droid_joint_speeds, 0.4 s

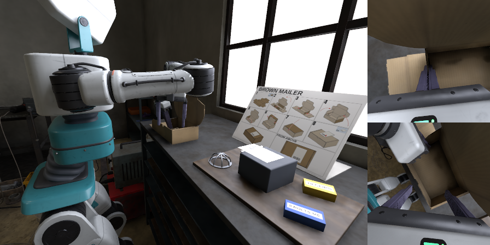R joints 94 19 -84 101 96 -91 28, 408 -9 86, 1 9 -100, 81 -58 -4, 110. L joints 94 41 -98 116 72 -79 79, 472 143 18, 31 -1 -95, 2 -100 2, 2. Torso joints 338. Base. Camera 69 -731 324, 48 83 -28, 87 -49 1

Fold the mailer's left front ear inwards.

[-0.20, 0.42, 0.22, 0.13, 0.00, 0.38, -1.22, 0.14, 0.00, 0.00, 0.00, 0.00, 0.00, 0.00, 0.00, 1.00, 0.002, 0.000, 0.000, 0.000]
